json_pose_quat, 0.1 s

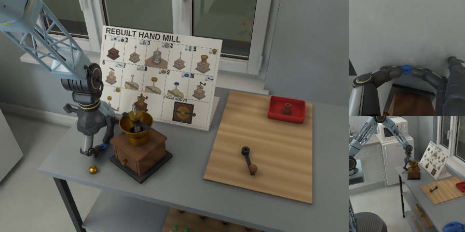R 698 139 10, 4 0 -100, 100 -8 4, 18, tips 0 -22 158, 30 108 170, 0 19 160, -30 103 172. Base. Camera 107 -351 769, 70 28 -66, 35 -94 -3
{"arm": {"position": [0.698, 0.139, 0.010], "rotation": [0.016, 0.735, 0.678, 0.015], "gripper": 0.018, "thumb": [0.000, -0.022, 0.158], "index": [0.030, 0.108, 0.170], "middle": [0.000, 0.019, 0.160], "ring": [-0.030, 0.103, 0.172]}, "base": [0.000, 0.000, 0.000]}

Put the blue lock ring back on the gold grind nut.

{"arm": {"position": [0.698, 0.139, 0.014], "rotation": [0.003, 0.735, 0.678, 0.006], "gripper": 0.003, "thumb": [0.000, -0.018, 0.156], "index": [0.030, 0.101, 0.173], "middle": [0.000, 0.012, 0.157], "ring": [-0.030, 0.095, 0.176]}}
